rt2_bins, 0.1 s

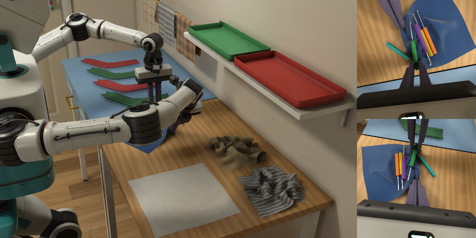R 563 11 809, 0 58 -81, 100 0 0, 2. L 544 140 824, 1 0 -100, -100 7 -1, 14. Base. Camera 96 -1138 1554, 34 80 -50, 92 -39 0

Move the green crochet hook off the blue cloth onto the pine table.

0 128 126 129 128 128 128 255 128 128 128 128 128 128 236 128 128 128
